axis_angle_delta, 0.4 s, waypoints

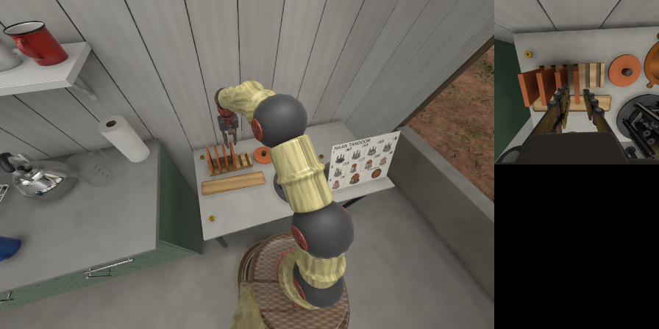R 638 302 221, -1 -1 -100, 28 -96 1, 29. Base. Camera 50 199 923, 54 1 -84, 3 -100 0

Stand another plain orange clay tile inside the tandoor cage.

position: 0.0 -0.2 -6.3; rotation: 0.58 -0.65 0.49 0.8
base: 0.0 0.0 0.0
